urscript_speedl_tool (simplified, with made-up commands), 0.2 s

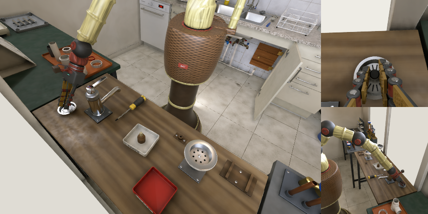R -423 579 528, -37 81 -46, -78 0 62, 16. Base. Camera 621, 5 73 68, 100 -6 0

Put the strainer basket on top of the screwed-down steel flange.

speedl(in_tool([0.051, -0.005, -0.058, 0.00, 0.00, 0.00]), a=5)
rq_move(238)
set_base([0.000, 0.000, 0.00])
